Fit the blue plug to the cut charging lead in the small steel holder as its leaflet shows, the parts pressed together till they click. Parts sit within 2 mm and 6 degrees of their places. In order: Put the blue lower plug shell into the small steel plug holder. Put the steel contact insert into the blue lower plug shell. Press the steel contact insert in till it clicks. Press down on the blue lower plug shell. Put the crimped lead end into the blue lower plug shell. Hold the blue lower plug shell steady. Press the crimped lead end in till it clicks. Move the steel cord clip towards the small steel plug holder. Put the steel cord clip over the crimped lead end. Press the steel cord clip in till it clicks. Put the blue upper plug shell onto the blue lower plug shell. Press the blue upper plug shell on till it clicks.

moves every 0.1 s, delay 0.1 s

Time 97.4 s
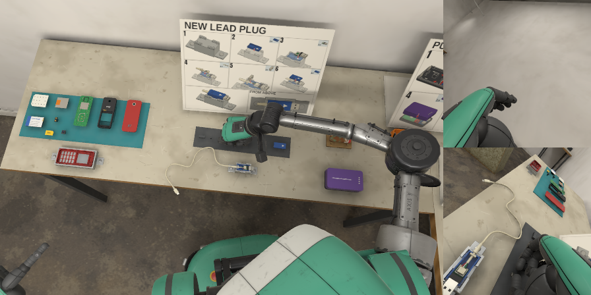C572 R513750332510599499401510512001t517536606i518559608m507543573r490539565l479539559e607676301 L388692258535494593589534469096t515512623i521394624m504394625r487393622l472396602e462726163

Rm500500501r500501501
R500495500t500494501i499505500
R500486500
R500478500500503500500t500495500
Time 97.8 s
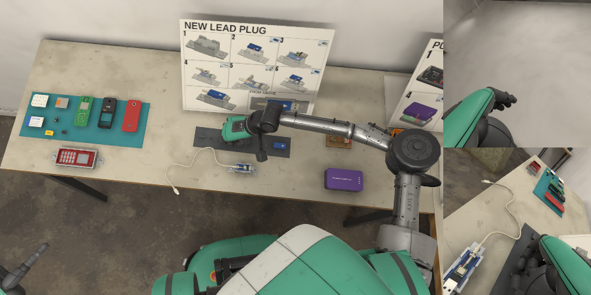C572 R513748333510599499401510512006t517532607i518562608m507543574r490540565l478539560e607675301 L388692258535494593589534469096t515512623i521394624m504394625r487393622l472396602e462726163

R501474499500507501500
R501479500501515501500e507479496
R502489500501524501500
R503497500501530501500
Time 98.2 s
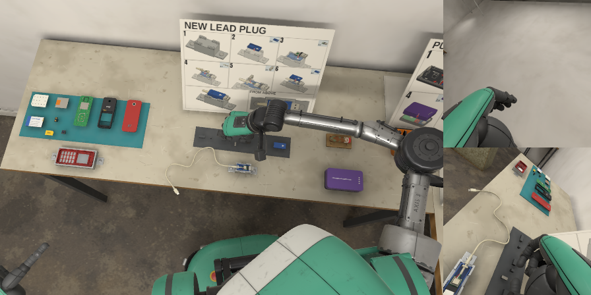C572 R514740333509600498406509532009t517530606i518564608m507543574r490540565l478539560e609667300 L388692258535494593589534469096t515512623i521394624m504394625r487393622l472396602e462726163

R503500500502532502500
R502500500502533502500
R502499499501533502500
R503500499501533502500
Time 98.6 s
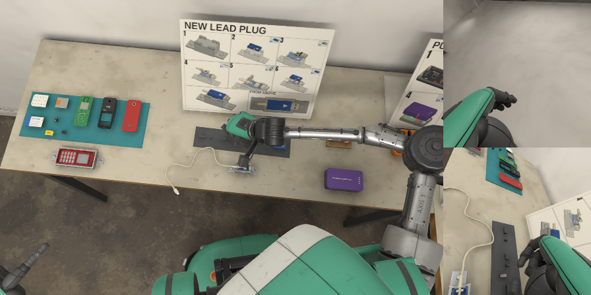C572 R515740332505600497430505572009t517530606i518564608m507543574r490540565l478539560e609663299 L388692258535494593589534469096t515512623i521394624m504394625r487393622l472396602e462726163

R503500500502532501500e488497503
R502500500502532501500
R502500500502533501500
R502500499501532502500e479499504
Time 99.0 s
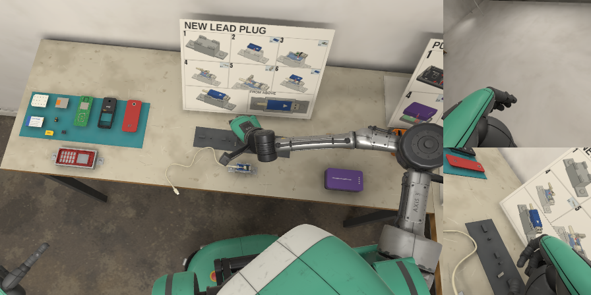C572 R516740333502600499470502595009t517530606i518564608m507543574r490540565l478539560e604663301 L388692258535494593589534469096t515512623i521394624m504394625r487393622l472396602e462726163

R502500499501531502500
R502502500501527501500
R502508499501519500500
R501511500500511500500
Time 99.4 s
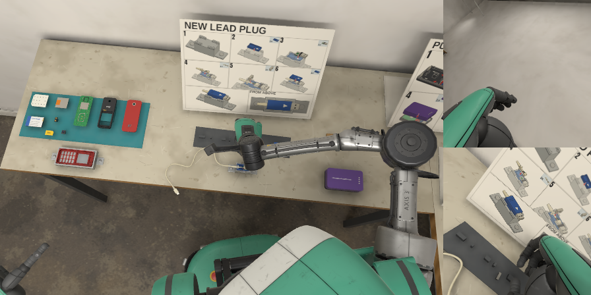C572 R516741332499600500507500600009t517530606i518564608m507543574r490540565l478539560e596664302 L388692258535494593589534469096t515512623i521394624m504394625r487393622l472396602e462726163

R500513500500505500500
R500511500
hold
hold
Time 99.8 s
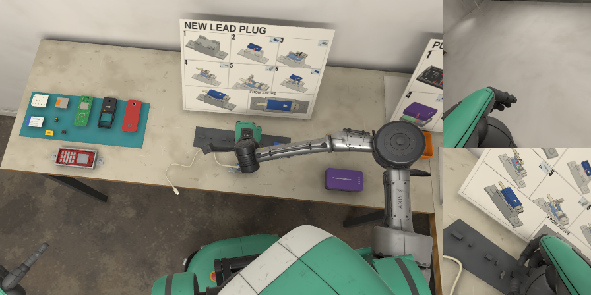C572 R516745332499600500512500599009t517530606i518564608m507543574r490540565l478539560e594667303 L388692258535494593589534469096t515512623i521394624m504394625r487393622l472396602e462726163

hold
hold
R497506501500502500500
R493512501500503499500e487504502
R493514501
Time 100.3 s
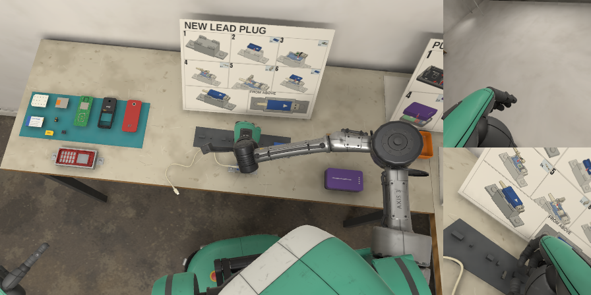C572 R515747333500600500514500599009t517530606i518564608m507543574r490540565l478539560e592668303 L388692258535494593589534469096t515512623i521394624m504394625r487393622l472396602e462726163

R495512501500501500500
R498510500
R500510499
R500506500500500500500
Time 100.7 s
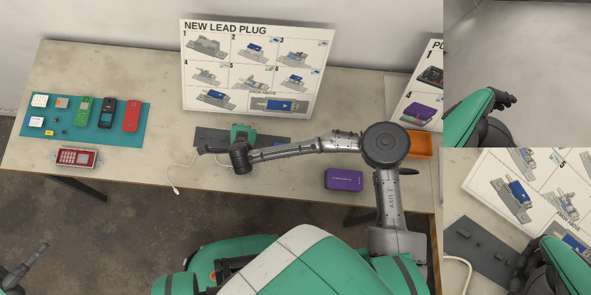C572 R514752333500600500515500599009t517530606i518564608m507543574r490540565l478539560e589670304 L388692258535494593589534469096t515512623i521394624m504394625r487393622l472396602e462726163

hold
hold
hold
Rt500502500i500497499
Rt500505500i501494499
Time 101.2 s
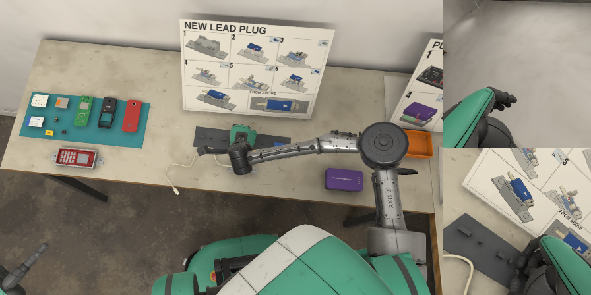C572 R514753333500600500515500599008t517530606i518564608m507543574r490540565l478539560e589671304 L388692258535494593589534469096t515512623i521394624m504394625r487393622l472396602e462726163

Ri501495500
Ri500495500
Ri500495500
Rt500498500i500499500
Rt501500499i501497498m500500498r500500499l501500498
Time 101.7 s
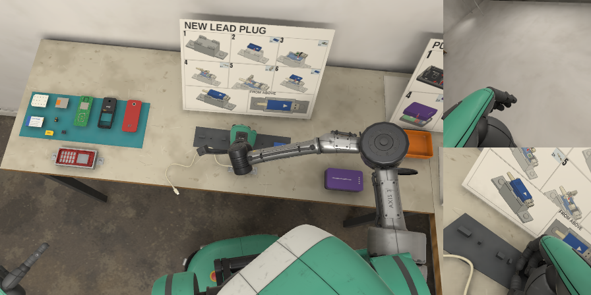C572 R514753333500600500515500599002t517533607i518558609m507543574r490540565l478539560e589671304 L388692258535494593589534469096t515512623i521394624m504394625r487393622l472396602e462726163

Rt501502498m500500497r500500497
R500499500t501504498i501496498m500500497l501500497
R500496500m500500497r500500497
R500493500t500503499m500500497r500500497l500500497
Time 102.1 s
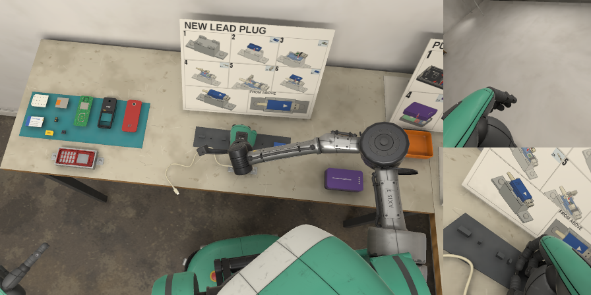C572 R514752333500600500515500599002t518534606i519558608m507543571r491540563l479539557e589671304 L388692258535494593589534469096t515512623i521394624m504394625r487393622l472396602e462726163

R500491500m500500497
R500492500m500500497r500500497l500501498
R501495500
Rm500500497r499501498l500501498
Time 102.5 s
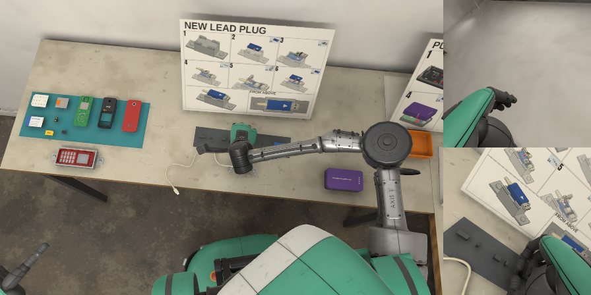C572 R514749333500600500515500599002t518533606i519558608m507543567r491540559l479540554e590669304 L388692258535494593589534469096t515512623i521394624m504394625r487393622l472396602e462726163

hold
hold
R500491500m500501499r500501499l500501499
R500481498e503489499
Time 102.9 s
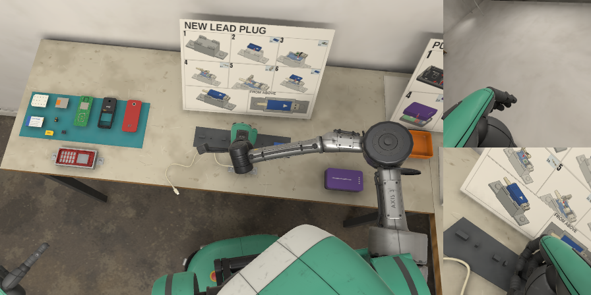C572 R514748333500600500515500599002t518533607i519557608m507544565r490541558l478540553e590669303 L388692258535494593589534469096t515512623i521394624m504394625r487393622l472396602e462726163

R501476490500499500500e505485498
R504478480e507484497
R507485467500497500500
R508496457500496500500
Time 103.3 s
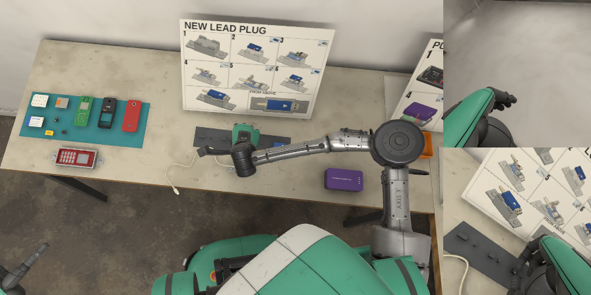C572 R515740325500600500513500599002t518533607i519557608m507544564r490542558l478541552e593663302 L388692258535494593589534469096t515512623i521394624m504394625r487393622l472396602e462726163

R507504463500497500500
R504508476
R502512488499499500500
R501513495
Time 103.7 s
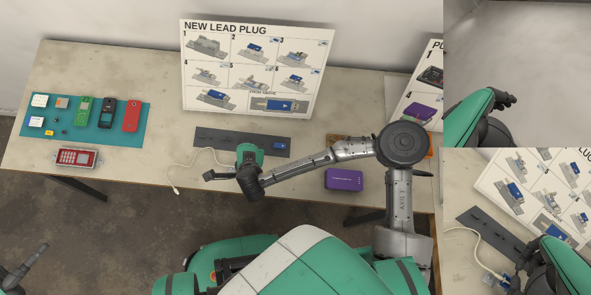C572 R517742314499600501510500600002t518533607i519557608m507544564r490542558l478541552e594664303 L388692258535494593589534469096t515512623i521394624m504394625r487393622l472396602e462726163

R500509498
hold
hold
hold
R500500500500502501500e499498500
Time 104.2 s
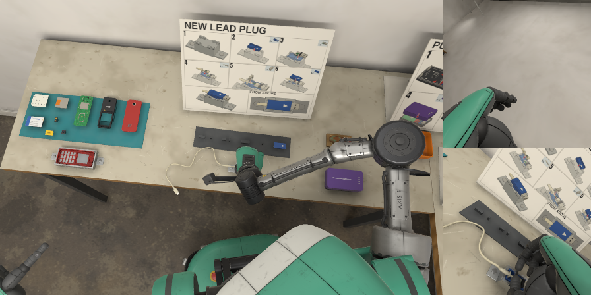C572 R517745313499600500509500600002t518533607i519557608m507544564r490542558l478541552e594666303 L388692258535494593589534469096t515512623i521394624m504394625r487393622l472396602e462726163

R500501500501504501500e495498500
R499501499501505502500
R499501499500504502500
R499502499500503501500
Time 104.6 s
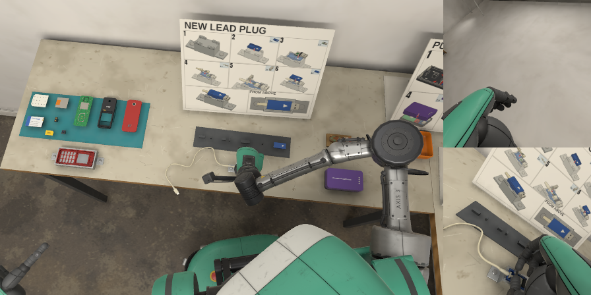C572 R517745313497600501515500599002t518533607i519557608m507544564r490542558l478541552e593666303 L388692258535494593589534469096t515512623i521394624m504394625r487393622l472396602e462726163

R499503499
R500503500
R501502501
R502502501
